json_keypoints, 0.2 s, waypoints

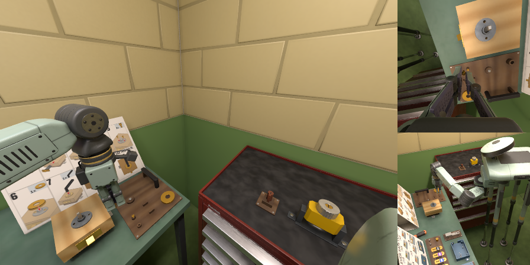R 590 -2 133, 0 0 -100, 100 3 0, 8. Base. Camera 232 -52 475, 75 -51 -42, -57 -82 0
{"arm": {"points": [590.0, -1.7, 253.1, 576.0, -2.7, 133.1, 603.8, -1.8, 133.1]}, "base": [0.0, 0.0, 0.000]}

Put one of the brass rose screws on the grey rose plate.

{"arm": {"points": [611.3, 26.0, 254.1, 602.2, 21.5, 134.1, 620.6, 29.3, 134.1]}}
